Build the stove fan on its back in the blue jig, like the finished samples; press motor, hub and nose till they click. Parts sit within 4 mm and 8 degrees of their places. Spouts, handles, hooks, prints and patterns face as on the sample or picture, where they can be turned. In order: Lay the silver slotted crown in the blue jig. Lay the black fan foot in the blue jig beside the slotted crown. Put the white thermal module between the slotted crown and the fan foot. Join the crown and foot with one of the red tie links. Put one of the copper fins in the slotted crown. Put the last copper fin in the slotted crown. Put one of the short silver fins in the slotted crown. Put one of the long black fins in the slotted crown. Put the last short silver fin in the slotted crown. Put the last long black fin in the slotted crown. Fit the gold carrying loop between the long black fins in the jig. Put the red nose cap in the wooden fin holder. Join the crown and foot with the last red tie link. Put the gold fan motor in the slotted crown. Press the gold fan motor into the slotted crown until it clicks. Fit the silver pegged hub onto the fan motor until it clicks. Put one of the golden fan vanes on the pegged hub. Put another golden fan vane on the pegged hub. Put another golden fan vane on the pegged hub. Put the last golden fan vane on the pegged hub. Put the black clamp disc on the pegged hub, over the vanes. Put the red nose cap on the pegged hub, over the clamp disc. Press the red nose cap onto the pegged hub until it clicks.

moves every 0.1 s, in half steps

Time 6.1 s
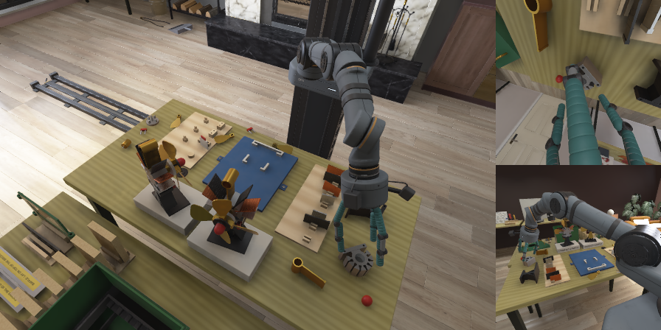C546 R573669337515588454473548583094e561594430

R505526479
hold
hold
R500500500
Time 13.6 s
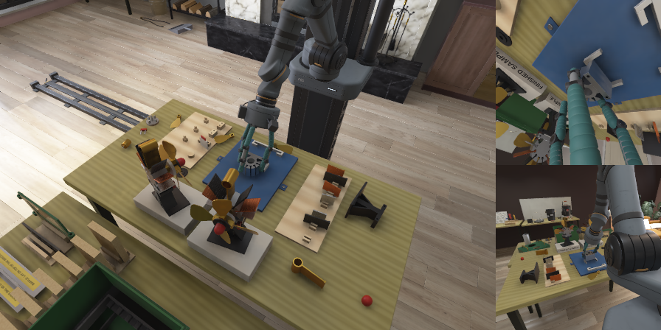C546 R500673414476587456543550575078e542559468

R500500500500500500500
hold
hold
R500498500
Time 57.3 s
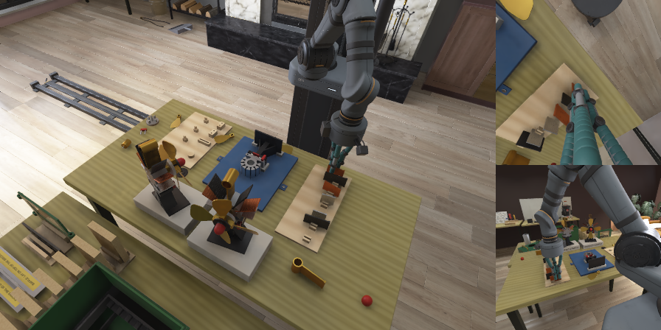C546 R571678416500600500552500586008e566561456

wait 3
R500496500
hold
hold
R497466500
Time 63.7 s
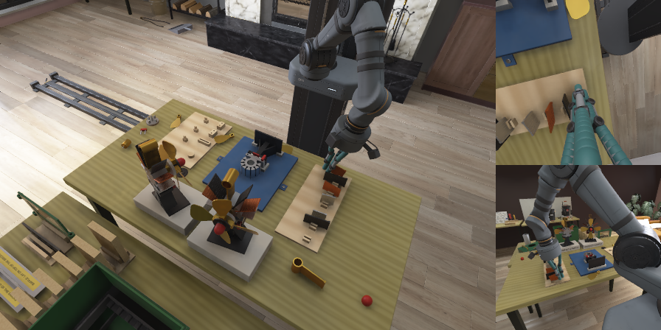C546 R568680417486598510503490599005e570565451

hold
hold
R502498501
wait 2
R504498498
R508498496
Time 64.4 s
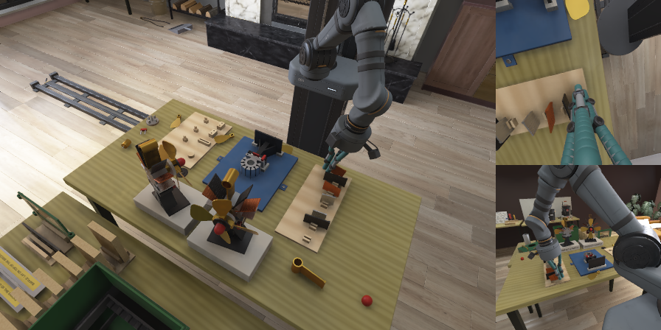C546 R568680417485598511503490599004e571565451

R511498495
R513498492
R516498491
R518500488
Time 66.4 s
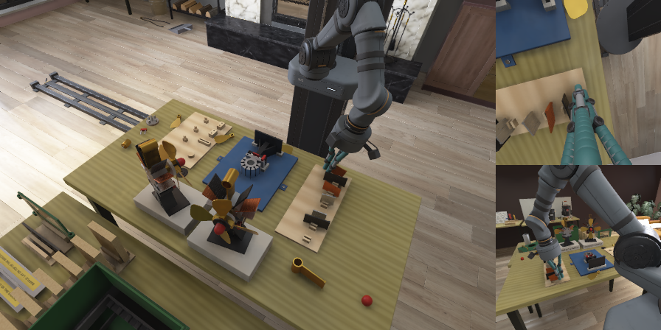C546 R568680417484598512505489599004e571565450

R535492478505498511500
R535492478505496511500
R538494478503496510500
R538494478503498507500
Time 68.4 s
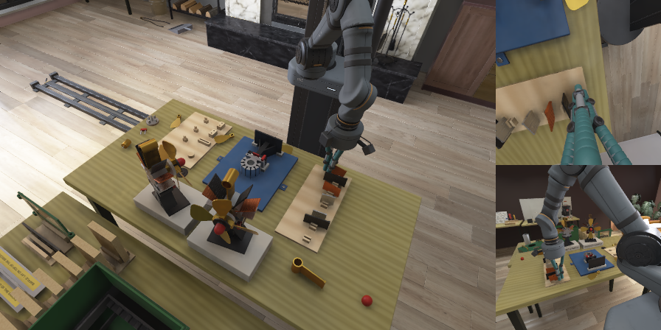C546 R568681417497600504504496600004e566563453

hold
hold
R537500479500498503500
R538496478505498511500
R539494476509496516500
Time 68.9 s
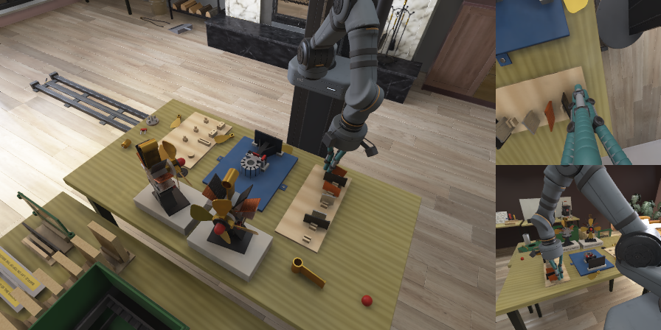C546 R568680417491599508505492600004e569564451

R539494476510496517500
R540494474509496519500
R540494474507496517500
hold
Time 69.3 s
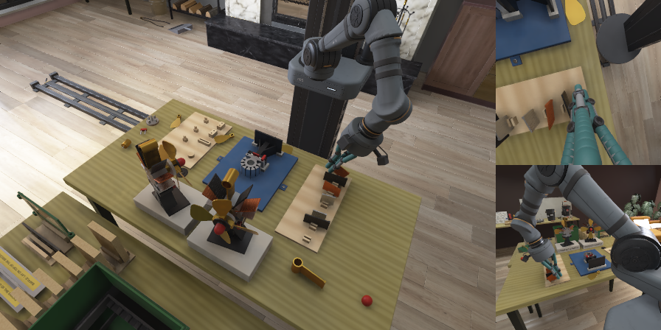C546 R570677416471594520506481598004e580570445

R534506480494498491500
R530510482486498478500
R529514483482496470500
R529516483480496466500
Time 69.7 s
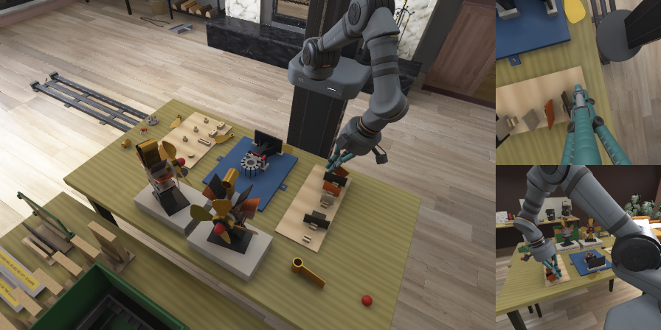C546 R569678416479597515505486599004e576568447

R529516483480496466500
R527512482483498471500
R527510482486498478500
R529506483490496486500
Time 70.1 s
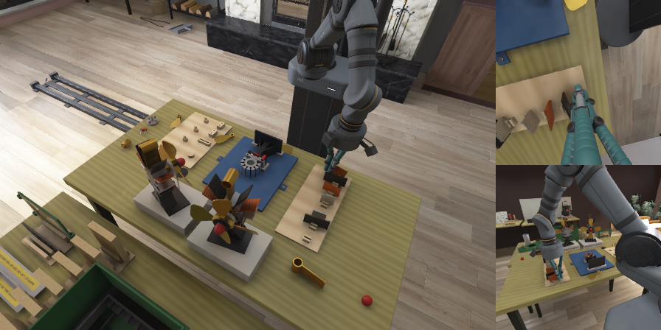C546 R569681417496600505504495600004e567564452

R530502482494496491500
R530502482
hold
hold
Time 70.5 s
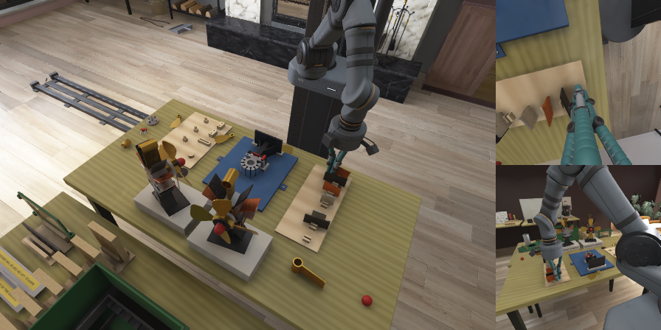C546 R572681415499600502502498600004e567563453

R507506497
R507510497
R507514497
R505514496
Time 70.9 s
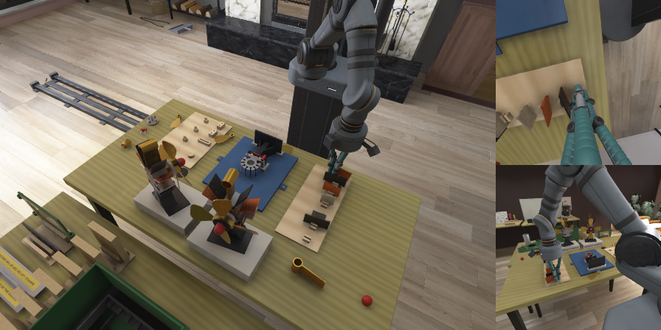C546 R572682415499600502503498600004e567564452

hold
hold
hold
hold
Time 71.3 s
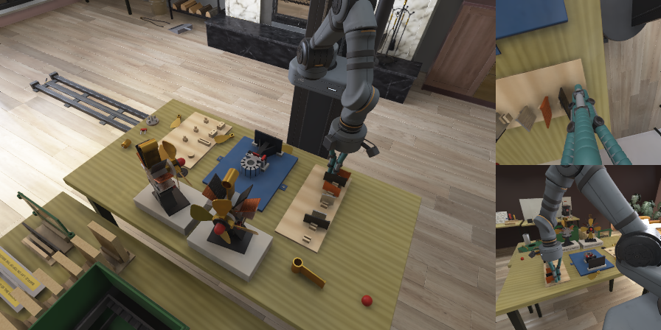C546 R572682415500600502502498600004e566564452

R504478498
R502450497
R491432499498498499500
R468430504498496499500
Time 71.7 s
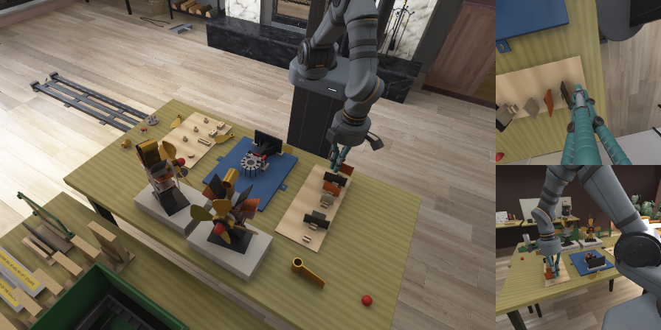C546 R572673414499600502501498600004e565560457

R437444502501490498500
R410464503501484498500
R394482504501482498500
R387490504500482497500
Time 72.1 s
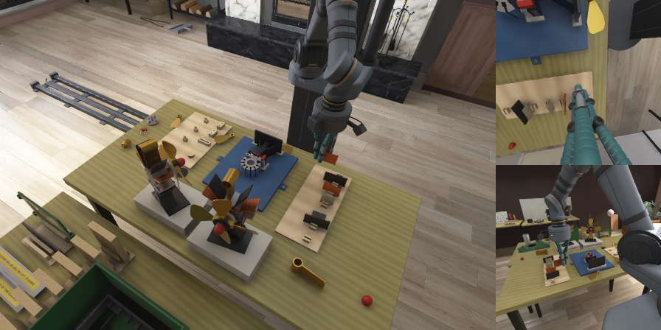C546 R554664415501600501491499600004e554557463

R387496504498482499500
R387498504498482499500
R386496506498480499500
R387496504498480499500
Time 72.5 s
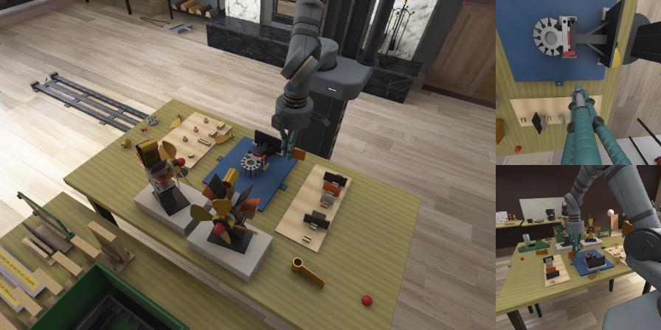C546 R529663416503600501477500597004e540559465

R387496504498480499500
R389498505498480499500
R387498504498482499500
R389502505497482500500
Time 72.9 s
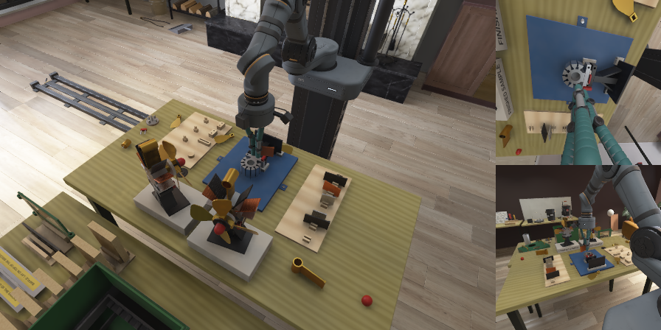C546 R504663418504600500463501593004e525564465

R397512504497482500500
R413522502497484500500
R443534501499490502500
R473540500499496502500
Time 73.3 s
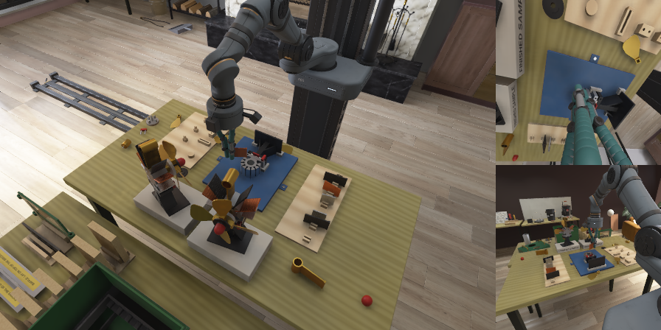C546 R485667419505600500453503588004e513571464

R491526499499498502500
R498508499
hold
hold
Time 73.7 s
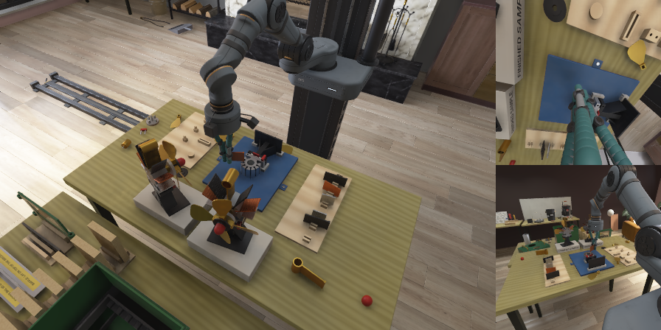C546 R484671419504600499452503588004e512572463

R503508500
R502514501500500503500
R500514500
R500508500
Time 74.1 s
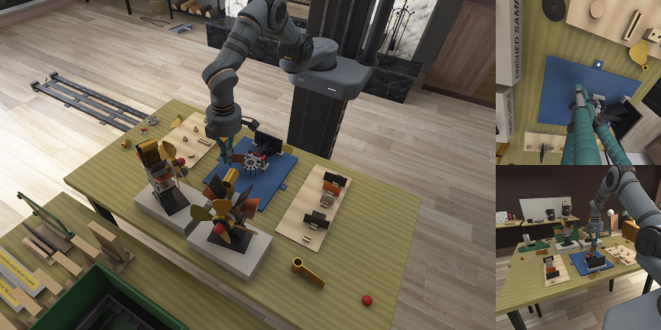C546 R484673419503600499452502588004e512573463

R500504500
hold
hold
R500512500
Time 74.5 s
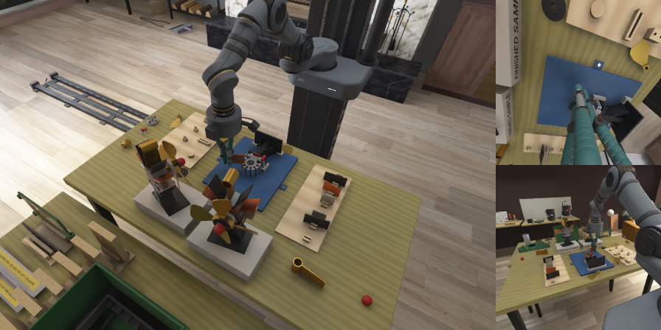C546 R484674419503600499452502588004e512573463

R500526500
R500530500
R500528500
R500522500
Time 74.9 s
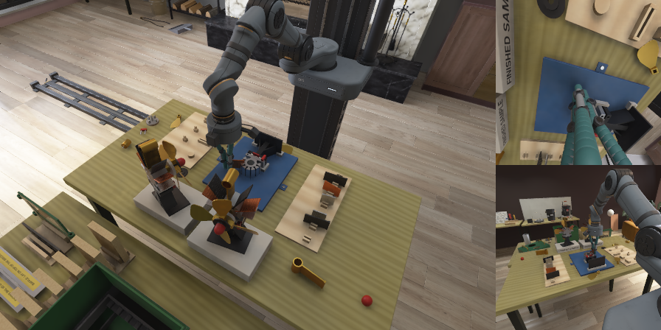C546 R485680419503600499452502588004e511575461

R500516500
hold
R500502500
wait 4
R500502500
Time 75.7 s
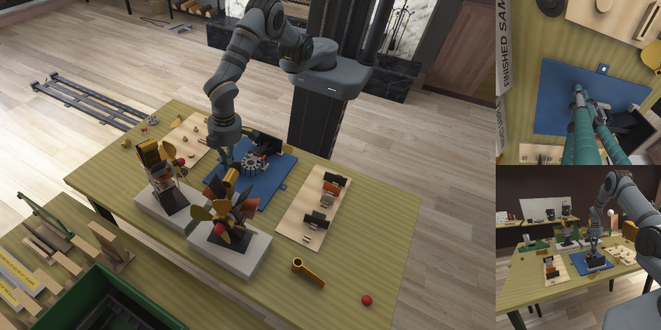C546 R484682419503600499452502588004e511576460

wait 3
R500502500
R500504500
R500504500
hold
hold
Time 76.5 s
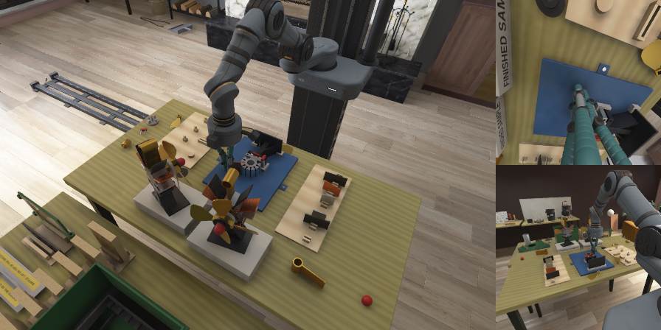C546 R484682419503600499452502588004e511576460

R500504500500500500510
R500504500500500500507
hold
hold
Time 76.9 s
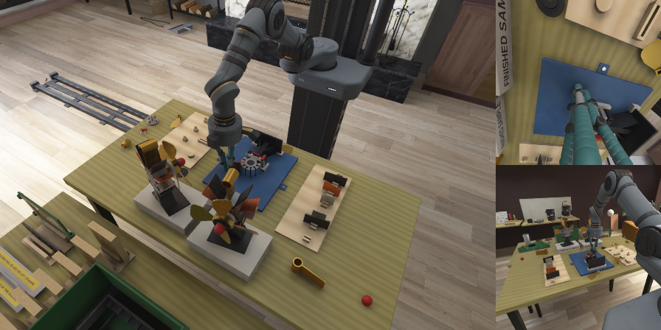C546 R485682419502600499452502588012e511576460

hold
hold
R500476500
R500444500501498498500
